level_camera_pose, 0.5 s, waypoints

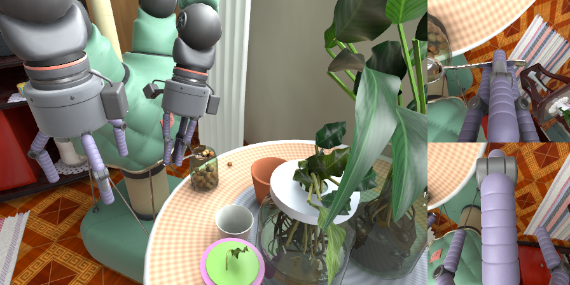R -174 259 308, 0 100 0, -43 0 -90, 102. L -89 331 449, -25 92 -32, -13 -35 -93, 14. Camera 451, -2 55 83, 100 3 0
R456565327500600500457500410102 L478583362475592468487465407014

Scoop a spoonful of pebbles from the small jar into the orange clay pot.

R457565327500600500457500410102 L478583362477593471487467406000
